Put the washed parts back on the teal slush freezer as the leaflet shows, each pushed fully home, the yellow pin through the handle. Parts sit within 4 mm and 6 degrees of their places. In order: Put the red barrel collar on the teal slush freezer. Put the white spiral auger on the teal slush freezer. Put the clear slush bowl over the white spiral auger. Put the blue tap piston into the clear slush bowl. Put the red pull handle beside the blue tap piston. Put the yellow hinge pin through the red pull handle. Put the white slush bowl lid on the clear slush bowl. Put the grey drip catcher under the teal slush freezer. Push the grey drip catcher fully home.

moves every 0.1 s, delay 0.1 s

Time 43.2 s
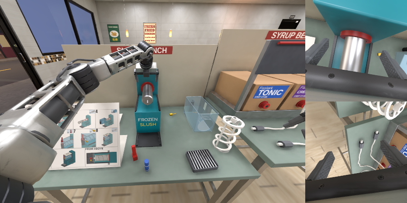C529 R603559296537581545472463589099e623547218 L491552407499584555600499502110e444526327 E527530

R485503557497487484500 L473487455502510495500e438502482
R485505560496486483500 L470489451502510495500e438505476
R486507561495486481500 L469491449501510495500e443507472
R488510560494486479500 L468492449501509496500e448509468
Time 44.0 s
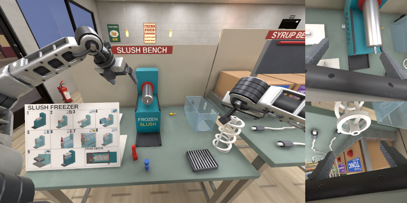C529 R594565339556565551433500574096e606540253 L466542365526578558596487475110e398531304 E527530

L467494449502510496500
L467494450503510496500
L473496458503509495500e482525450
L482497470503508496500e490520463
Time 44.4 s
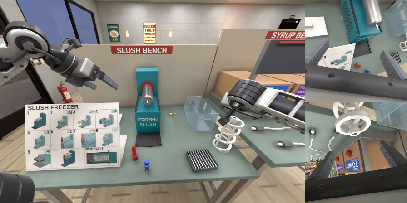C529 R594566340557564552432500574096e605540254 L452540343539573557590483461110e383539281 E527530

L490498484501506497500e495512478
L496500494500503499500e499504492
L499500499
hold
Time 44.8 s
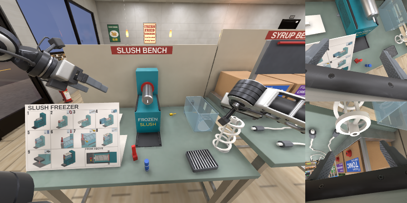C529 R594566340556564552432500574096e605540254 L448539337545570556587480454110e380545270 E527530

hold
R500502501
R501506503500499500500
R503512505
R506518506
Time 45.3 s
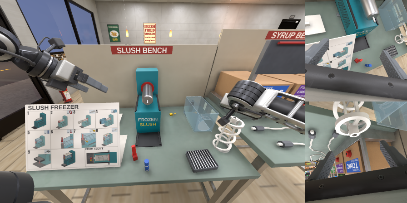C529 R594567340556564552432500573096e605541254 L448539337545570555587480454110e380545270 E527530

R507522507
R507523507
R506519506
R505513504
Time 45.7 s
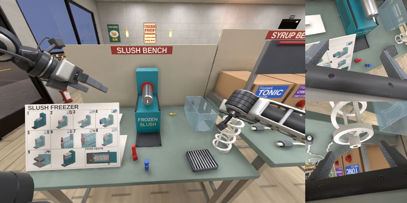C529 R597576343556564552432500573096e605545254 L448539337545570555587480454110e380545270 E527530

R502507502
hold
hold
R500500500500500500460
